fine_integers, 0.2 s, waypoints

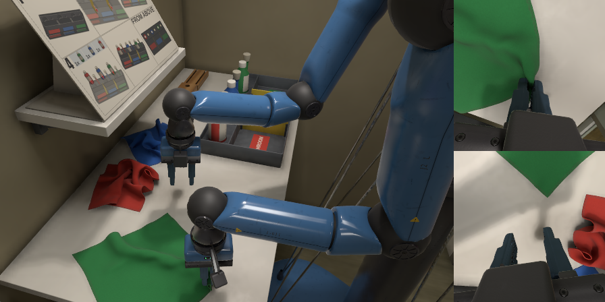R 468 25 105, 3 0 -100, 95 31 3, 39. L 331 237 34, 0 0 -100, -95 -31 0, 8. Base. Camera 213 625 704, 17 -77 -62, -97 -24 3
46766,2512,10460,18322,25244,326,3858,33119,23711,3416,25366,-18509,-48,806,0,0,0

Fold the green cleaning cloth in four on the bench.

47373,3924,9125,16404,26541,285,3858,33124,23706,3412,25360,-18510,-47,463,3,10,1
